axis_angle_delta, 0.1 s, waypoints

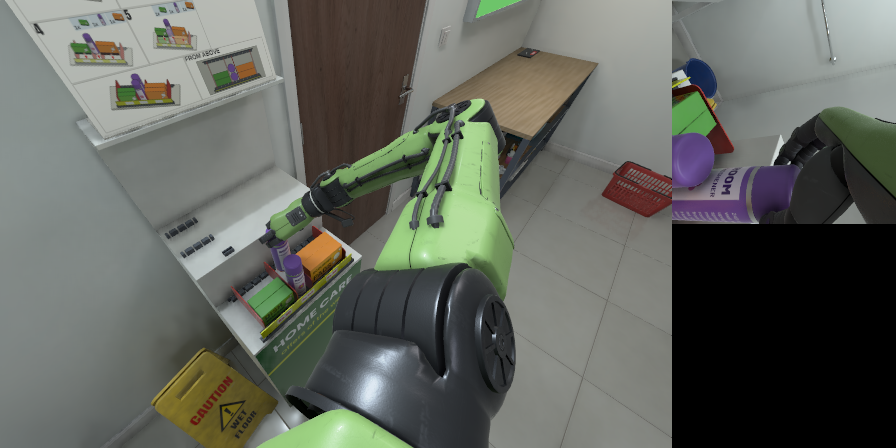R 447 -410 1057, 63 -8 -77, 24 97 10, 43, tips 16 15 124, 24 73 125, 7 74 125, -10 43 56. Base. Head -62 48. Camera 87 -70 1621, 32 -59 -74, -88 -47 0

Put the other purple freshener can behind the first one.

position: 0.0 0.0 -5.0; gripper: 2.9; thumb: 0.1 3.0 -0.7; index: -0.2 -1.5 -0.4; middle: -0.1 -1.5 -0.4; ring: 0.0 -0.1 0.0
base: 0.0 0.0 0.0
head: 0.1 0.0
